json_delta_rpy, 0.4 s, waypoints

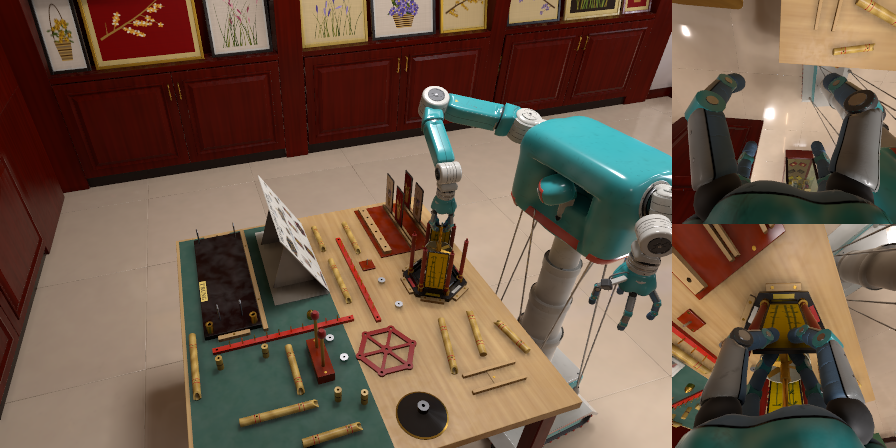R 376 -216 178, -1 0 -100, -13 99 0, 20, tips 0 -16 123, 15 0 122, 0 17 123, -18 0 122. L 315 403 343, -1 -1 -100, 67 -74 0, 106, tips 0 60 123, 59 0 123, 0 -60 124, -60 0 123. Base. Camera 1228 865 1178, -31 -74 -59, -92 40 -2

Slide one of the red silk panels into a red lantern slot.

{"right": {"position": {"x": -0.5, "y": -0.7, "z": 21.5}, "grip": 0.17, "thumb": {"thumb_x": 0.0, "thumb_y": -1.4, "thumb_z": 0.7}, "index": {"index_x": 3.8, "index_y": 0.0, "index_z": 0.1}, "middle": {"middle_x": 0.0, "middle_y": 0.6, "middle_z": 0.2}, "ring": {"ring_x": 0.0, "ring_y": 0.0, "ring_z": 1.0}}, "left": {"position": {"x": 0.0, "y": 0.1, "z": 0.0}, "thumb": {"thumb_x": 0.0, "thumb_y": -0.2, "thumb_z": 0.3}, "index": {"index_x": 0.3, "index_y": 0.0, "index_z": -0.1}, "ring": {"ring_x": 0.3, "ring_y": 0.0, "ring_z": 0.0}}}
